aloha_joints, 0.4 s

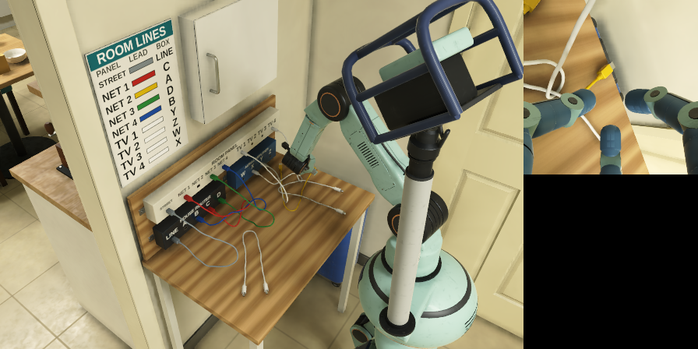R joints 11 39 114 79 -42 37, 487 -268 118, 25 -73 -64, -75 -56 35, 28, tips 0 -22 147, 19 11 146, -19 11 147. Torso joints 301. Base. Camera -186 913 1200, 46 -61 -64, -80 -60 -1
[0.190, 0.678, 1.995, 1.383, -0.731, 0.638, 0.20, 0.000, -0.022, 0.147, 0.019, 0.011, 0.146, -0.019, 0.011, 0.147, 0.301, 0.000, 0.000, 0.000]

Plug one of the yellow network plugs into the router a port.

[0.254, 0.844, 1.821, 1.487, -0.750, 0.610, 0.20, 0.000, -0.022, 0.147, 0.019, 0.011, 0.146, -0.019, 0.011, 0.147, 0.301, 0.000, 0.000, 0.000]
